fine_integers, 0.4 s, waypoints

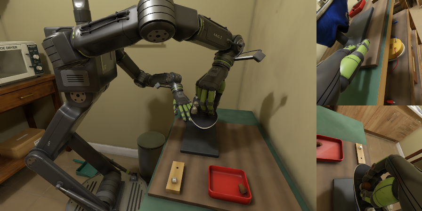R 513 -231 167, 0 0 -100, -71 -70 0, 13, tips 15 32 125, 24 60 126, 6 60 125, -10 40 66, -22 39 60. L 431 39 -4, 5 -15 -99, -31 94 -16, 29, tips 56 -104 74, 26 -141 100, 5 -154 101, -18 -145 97, -40 -123 85. Base. Camera 364 -771 400, -5 92 -38, 100 5 -2
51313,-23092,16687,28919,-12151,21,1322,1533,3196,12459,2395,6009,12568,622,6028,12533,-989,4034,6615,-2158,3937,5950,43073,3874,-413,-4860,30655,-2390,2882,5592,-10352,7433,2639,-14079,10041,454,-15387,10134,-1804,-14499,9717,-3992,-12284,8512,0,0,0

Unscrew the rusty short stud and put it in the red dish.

51333,-23104,16717,30858,-5735,-43,0,1534,3885,12266,2320,5514,12389,621,5863,12396,-989,4034,6315,-2058,3937,5650,42754,4224,-1635,-5026,31008,-1346,1348,5593,-10347,7438,2639,-13981,10039,475,-13025,12141,-1804,-14485,9733,-3970,-12300,8503,-12,-31,-2
